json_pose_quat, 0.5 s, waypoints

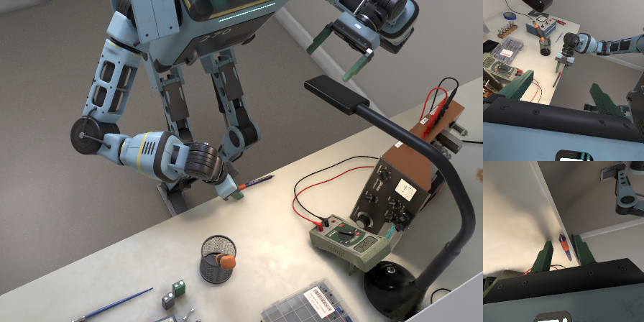R 457 -177 16, 4 51 -86, -100 8 0, 43. L 412 86 328, 16 -86 -49, -99 -17 -3, 110. Camera 1102 -701 1259, -46 38 -80, 52 85 10
{"right": {"position": [0.457, -0.177, 0.016], "rotation": [0.195, -0.655, 0.708, 0.182], "gripper": 0.043}, "left": {"position": [0.412, 0.086, 0.328], "rotation": [0.314, 0.654, -0.563, 0.395], "gripper": 0.110}}

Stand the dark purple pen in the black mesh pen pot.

{"right": {"position": [0.457, -0.177, 0.017], "rotation": [0.195, -0.655, 0.707, 0.181], "gripper": 0.000}, "left": {"position": [0.412, 0.087, 0.328]}}
